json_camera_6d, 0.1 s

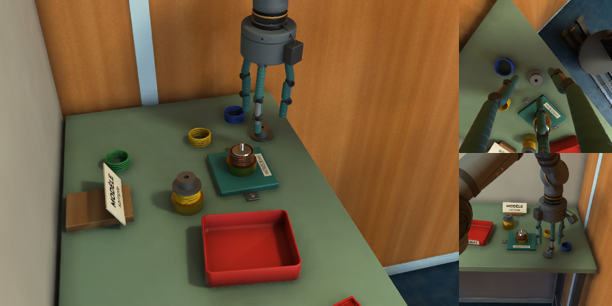R 67 -79 995, -2 78 63, 97 -15 21, 75. Camera 580, 0 -80 -59
{"arm": {"position": [0.067, -0.079, 0.995], "rotation": [-0.257, -0.608, 0.751, 0.966, -0.146, 0.212], "gripper": 0.075}}

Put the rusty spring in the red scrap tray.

{"arm": {"position": [0.065, -0.104, 0.965], "rotation": [-0.167, -0.705, 0.690, 0.984, -0.079, 0.158], "gripper": 0.075}}
